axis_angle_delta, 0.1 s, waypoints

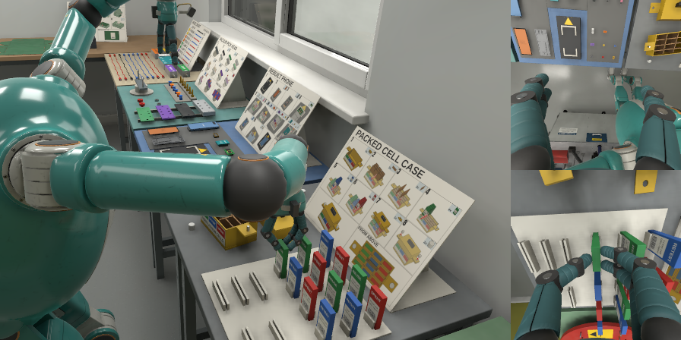R 500 -206 91, 0 0 -100, 100 0 0, 11, tips 0 -14 145, 12 14 146, -12 14 146. L 370 356 405, 0 -1 -100, 0 -100 1, 126, tips 0 75 145, 12 -74 147, -12 -74 147. Base. Camera 114 -907 696, 35 81 -46, 92 -38 5

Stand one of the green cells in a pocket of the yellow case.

right position: 0.0 0.0 0.4; rotation: -0.18 -0.01 0.98 1.0; gripper: 0.0; thumb: 0.0 0.3 -0.1; index: 0.0 -0.4 -0.1; middle: 0.0 -0.3 -0.1
left position: 0.0 0.0 0.0; rotation: 0.86 0.36 -0.35 0.3
base: 0.0 0.0 0.0
